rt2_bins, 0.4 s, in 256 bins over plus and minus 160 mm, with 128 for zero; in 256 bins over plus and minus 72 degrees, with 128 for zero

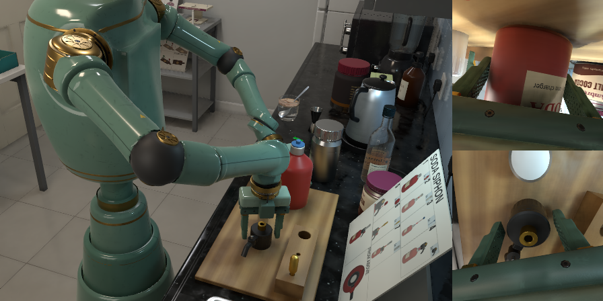R 453 -234 45, 0 0 -100, 97 24 0, 68. L 521 -42 59, 47 -74 -48, 84 54 0, 92. Base. Camera 465 -1059 740, -11 86 -50, 99 15 4

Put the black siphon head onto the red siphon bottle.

0 128 128 128 128 128 128 191 128 128 128 128 128 128 65 128 128 128
